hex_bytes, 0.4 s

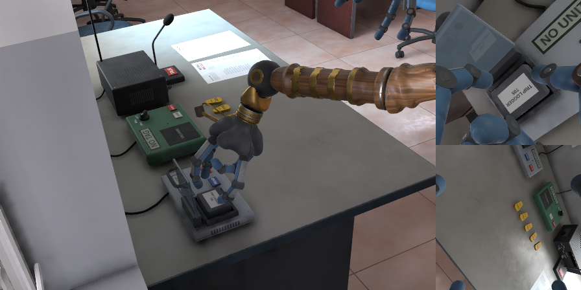R 385 497 1332, -66 67 -34, -60 -20 77, 195, tips 0 -110 179, 109 0 179, 0 109 179, -109 0 179. L -70 726 917, -48 85 -22, -39 1 92, 85, tips 0 52 179, 40 0 179, -1 -52 179, 26 0 114. Camera 830, -5 56 83, 100 8 0

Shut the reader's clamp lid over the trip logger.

800800800800800800000800800800800800800800800800800800800AE07F15157E181A7E58FC800800800800800800800800800800800800
